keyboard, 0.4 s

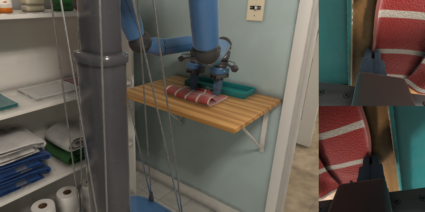R 277 429 1340, -6 100 -6, 70 8 71, 3. L 178 430 1434, -6 100 -6, -70 -8 -71, 3. Base. Camera 447, 0 35 94, 100 -1 0

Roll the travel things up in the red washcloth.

R> a3 r12 s3 i1 l1 x3 L> a3 r11 s4 i1 l1 x3
